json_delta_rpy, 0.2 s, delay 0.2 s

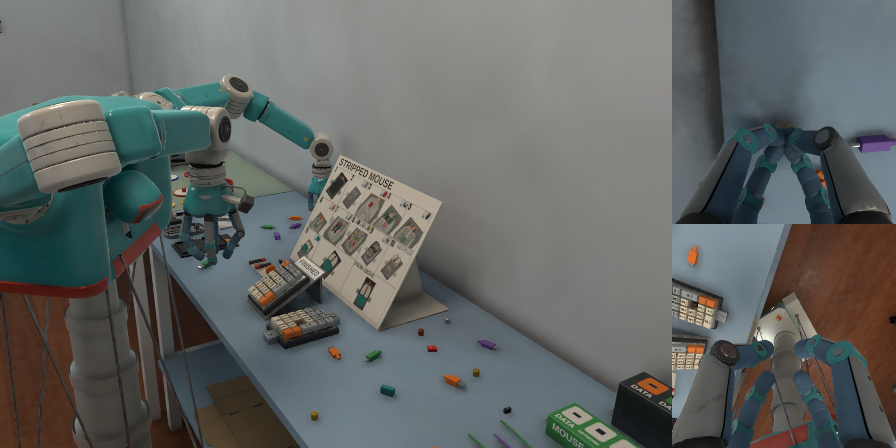R 336 -185 262, 1 -1 -100, -97 -24 -1, 29, tips 0 -21 123, 22 0 123, 0 21 123, -21 0 123. L 402 638 23, 1 0 -100, -1 -100 0, 0, tips 0 7 122, 6 0 122, 0 -7 122, -6 0 121. Base. Camera 660 -1132 702, -11 92 -37, 99 12 1

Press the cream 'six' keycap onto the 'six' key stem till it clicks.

{"left": {"position": {"x": -0.6, "y": 0.0, "z": 2.3}, "grip": 0.03, "thumb": {"thumb_x": 0.0, "thumb_y": 7.5, "thumb_z": 5.3}, "index": {"index_x": 11.1, "index_y": 0.0, "index_z": 7.8}, "middle": {"middle_x": 0.0, "middle_y": -10.6, "middle_z": 7.8}, "ring": {"ring_x": -10.6, "ring_y": 0.0, "ring_z": 7.3}}}
